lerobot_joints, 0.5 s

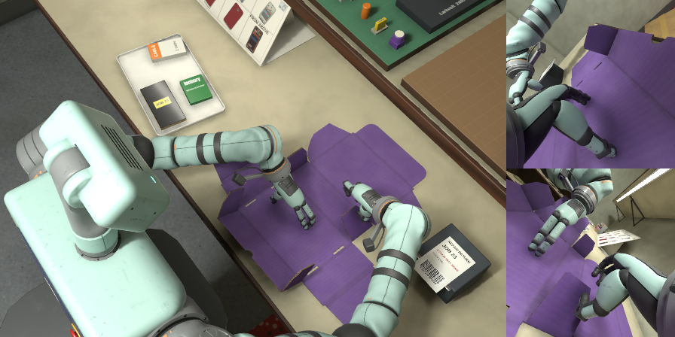R joints 53 28 -40 63 119 -70 -47, 550 -52 47, 4 30 -95, 11 95 30, 22, tips 13 15 90, 14 63 91, 5 37 62. L joints 32 19 -30 96 80 -90 -8, 435 26 13, 1 -3 -100, -21 98 -3, 81, tips 13 10 102, 17 -89 104, 3 -90 105. Torso joints 295. Base. Camera -35 -471 1312, 31 42 -85, 81 -59 0
{"right_j1.pos": 52.8, "right_j2.pos": 28.4, "right_j3.pos": -40.2, "right_j4.pos": 62.7, "right_j5.pos": 118.7, "right_j6.pos": -70.3, "right_j7.pos": -47.1, "right_grip.pos": 27, "right_thumb_x.pos": 13.0, "right_thumb_y.pos": 15.2, "right_thumb_z.pos": 89.9, "right_index_x.pos": 13.7, "right_index_y.pos": 63.0, "right_index_z.pos": 91.1, "right_middle_x.pos": 5.2, "right_middle_y.pos": 36.7, "right_middle_z.pos": 62.3, "left_j1.pos": 32.3, "left_j2.pos": 18.9, "left_j3.pos": -30.2, "left_j4.pos": 96.1, "left_j5.pos": 80.3, "left_j6.pos": -90.3, "left_j7.pos": -8.0, "left_grip.pos": 100, "left_thumb_x.pos": 12.8, "left_thumb_y.pos": 10.2, "left_thumb_z.pos": 102.3, "left_index_x.pos": 17.5, "left_index_y.pos": -89.0, "left_index_z.pos": 104.3, "left_middle_x.pos": 3.4, "left_middle_y.pos": -89.9, "left_middle_z.pos": 105.3, "t1.pos": 295.1, "forward.pos": 0.0, "left.pos": 0.0, "turn_left.pos": 0.0}

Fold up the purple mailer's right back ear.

{"right_j1.pos": 59.4, "right_j2.pos": 22.5, "right_j3.pos": -48.5, "right_j4.pos": 55.0, "right_j5.pos": 110.7, "right_j6.pos": -72.2, "right_j7.pos": -41.8, "right_grip.pos": 27, "right_thumb_x.pos": 13.7, "right_thumb_y.pos": 15.8, "right_thumb_z.pos": 90.3, "right_index_x.pos": 13.7, "right_index_y.pos": 63.2, "right_index_z.pos": 91.2, "right_middle_x.pos": 5.2, "right_middle_y.pos": 36.7, "right_middle_z.pos": 62.4, "left_j1.pos": 31.5, "left_j2.pos": 18.5, "left_j3.pos": -30.0, "left_j4.pos": 94.8, "left_j5.pos": 79.8, "left_j6.pos": -89.0, "left_j7.pos": -9.9, "left_grip.pos": 100, "left_thumb_x.pos": 13.6, "left_thumb_y.pos": 5.6, "left_thumb_z.pos": 103.6, "left_index_x.pos": 17.3, "left_index_y.pos": -89.4, "left_index_z.pos": 104.4, "left_middle_x.pos": 2.2, "left_middle_y.pos": -91.0, "left_middle_z.pos": 105.7, "t1.pos": 294.4, "forward.pos": 0.0, "left.pos": 0.0, "turn_left.pos": 0.0}
